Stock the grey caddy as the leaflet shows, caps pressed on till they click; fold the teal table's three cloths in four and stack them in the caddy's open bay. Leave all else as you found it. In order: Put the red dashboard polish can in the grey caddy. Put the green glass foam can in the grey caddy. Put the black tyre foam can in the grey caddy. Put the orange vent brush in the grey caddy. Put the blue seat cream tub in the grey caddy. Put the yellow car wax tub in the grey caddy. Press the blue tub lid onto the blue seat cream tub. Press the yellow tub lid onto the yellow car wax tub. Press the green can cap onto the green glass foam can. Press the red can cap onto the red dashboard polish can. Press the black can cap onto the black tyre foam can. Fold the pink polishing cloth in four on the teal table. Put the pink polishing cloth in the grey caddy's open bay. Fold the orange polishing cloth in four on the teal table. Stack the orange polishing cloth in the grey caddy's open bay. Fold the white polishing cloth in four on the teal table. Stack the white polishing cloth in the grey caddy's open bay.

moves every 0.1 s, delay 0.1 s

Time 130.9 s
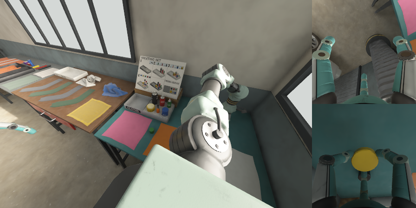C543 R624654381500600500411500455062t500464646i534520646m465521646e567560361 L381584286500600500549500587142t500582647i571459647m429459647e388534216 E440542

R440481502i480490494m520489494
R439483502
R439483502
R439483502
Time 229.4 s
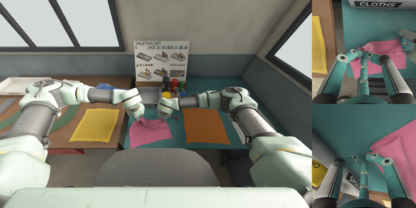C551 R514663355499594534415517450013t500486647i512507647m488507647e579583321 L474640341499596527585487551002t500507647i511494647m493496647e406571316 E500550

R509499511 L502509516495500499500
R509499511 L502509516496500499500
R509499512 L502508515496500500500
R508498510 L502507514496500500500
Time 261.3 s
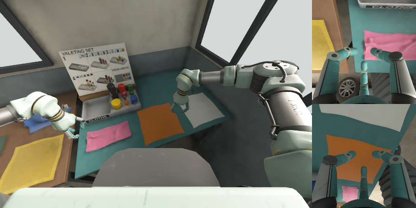C551 R537641354500600500503500400046t500469647i527515647m473515646e593555320 L390641314500600500561500579037t500527647i523487646m477487646e358561254 E500550

L481498484500497500500 B502492488
L485498486 B502493490
L488498488500498500500 B502495492
L492499492 B501496495
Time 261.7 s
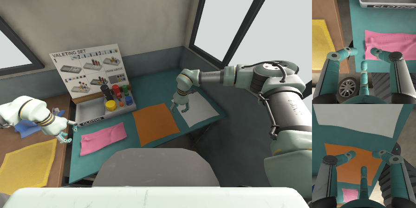C551 R537641355500600500503500400046t500469647i527515647m473515646e593555320 L383641309500600500558500581037t500527647i523487646m477487646e357560247 E500550

L494499494500499500500 B500498497
hold
hold
hold
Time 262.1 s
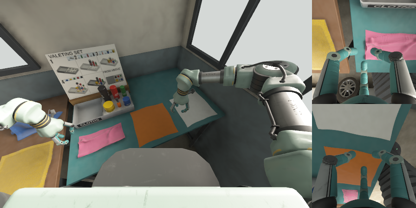C551 R537641355500600500503500400046t500469647i527515647m473515646e593555320 L381641307500600500558500582037t500527647i523487646m477487646e356559244 E500550

hold
hold
hold
hold
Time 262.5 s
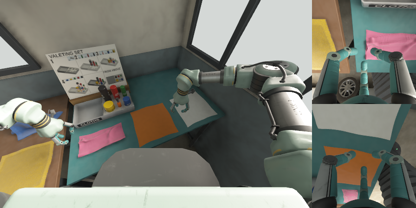C551 R537641355500600500503500400046t500469647i527515647m473515646e594555320 L381641307500600500557500582037t500527647i523487646m477487646e357559244 E500550

hold
E501500
E514500
E540500
E568500
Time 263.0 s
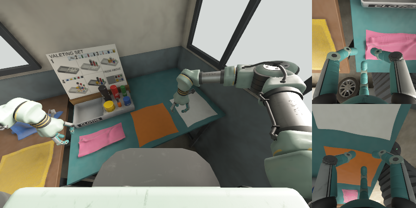C551 R538641355500600500503500400046t500469647i527515647m473515646e594555320 L381641307500600500558500582037t500527647i523487646m477487646e357559245 E500550

E583500
E575500
E550500
hold
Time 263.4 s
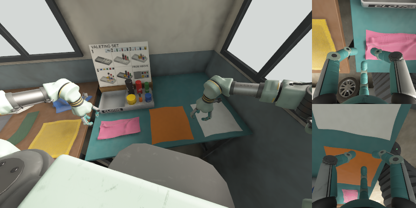C551 R572641339500600500474500403046t500469647i527515647m473515646e615555289 L408641339500600500579500562037t500527647i523487646m477487646e367559286 E517550

hold
hold
hold
hold
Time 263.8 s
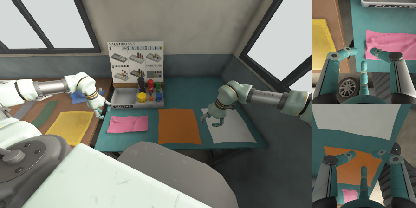C551 R581641332500600500465500406046t500469647i527515647m473515646e620555279 L418641347500600500584500554037t500527647i523487646m477487646e372559298 E522550

hold
Lt500515500i510494500m490494500
Lt500521503i510494501
Lt500521502i510494501m490494501
Lt500519500i508495500m492495500
Lt500516500m495497500
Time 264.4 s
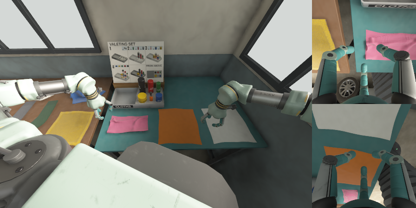C551 R581641332500600500465500406046t500469647i527515647m473515646e620555279 L418641347500600500584500554064t500546649i532482647m468482647e372559298 E522550

Lt500512500
Lt500508500
Lt500508500
Lt500507500
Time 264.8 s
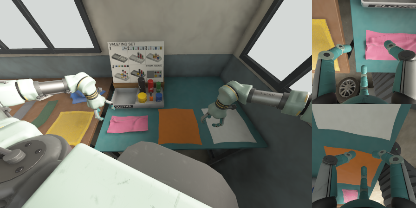C551 R581641332500600500465500406046t500469647i527515647m473515646e620555279 L418641347500600500584500554083t500563649i537478647m463479647e372559298 E522550

Lt500507500
Lt500507499
Lt500507499
Lt500507499
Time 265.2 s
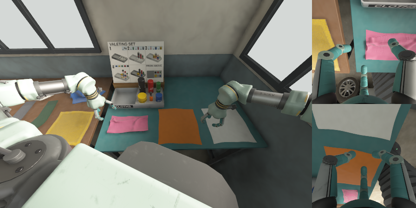C551 R581641332500600500465500406046t500469647i527515647m473515646e620555279 L418641347500600500584500554090t500572648i537478647m463479647e372559298 E522550

Lt500506499
Lt500506499
Lt500506498
Lt500504499
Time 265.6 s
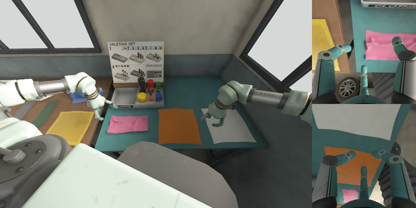C551 R581641332500600500465500406046t500469647i527515647m473515646e620555279 L418641347500600500584500554095t500581647i537478647m463479647e372559298 E522550

hold
hold
hold
L505499498500497500500
L509501498500494500500
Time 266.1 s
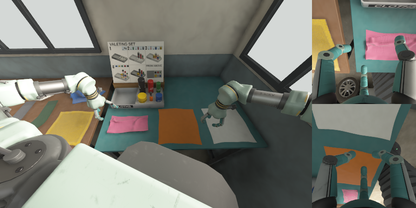C551 R581641332500600500465500406046t500469647i527515647m473515646e620555279 L418641347500600500584500554098t500585646i537478647m463479647e372559298 E522550

L515502498500489500500t500499500
L518503498500486500500
L521503498500483500500
L521504498500482500500
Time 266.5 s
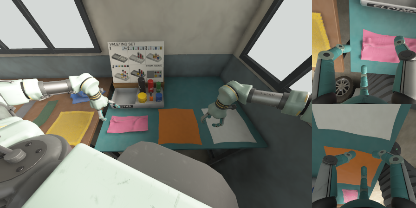C551 R581641332500600500465500406046t500469647i527515647m473515646e620555279 L422642347500600499577500564097t500584646i537478646m463479647e373560300 E522550

L522504498500482500500
L521504498501482500500
L522504498501483500500
L521504498501483500500
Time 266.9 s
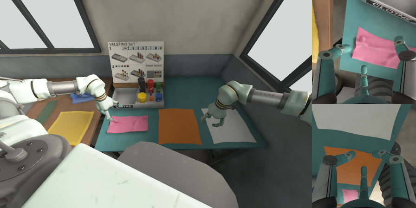C551 R581641332500600500465500406046t500469647i527515647m473515646e620555279 L429644347500600500562500578097t500584646i537478646m463479647e376562305 E522550

L522504498500483500500
L522504498500482500500
L522504498500482500500
L521504497500482500500
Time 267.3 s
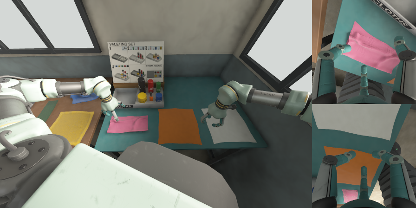C551 R581641332500600500465500406046t500469647i527515647m473515646e620555279 L435645347500600500548500588097t500584646i537478646m463479647e379564309 E522550

L519503498500483500500
L516503498500483500500
L515503498500483500500
L516506498500482500500
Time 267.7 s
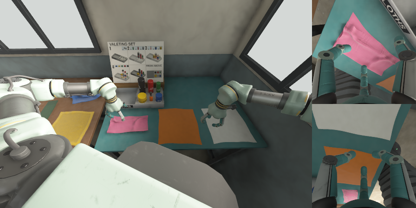C551 R581641332500600500465500406046t500469647i527515647m473515646e619555279 L441647346500600500530500595097t500584646i537478646m463479647e382566313 E522550

L521513497500483500500
L526521498500483500500
L526525498500485500500
L522523498500486500500e520516516
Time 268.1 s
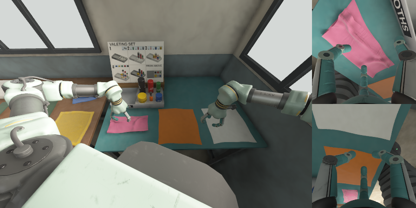C551 R581641332500600500465500406046t500469647i527515647m473515646e620555279 L448652346500600499508501600097t500584646i537478646m463479647e387570317 E522550

L515518498501489500500
L509512498501492500500
L505507497
L502502498500498500500
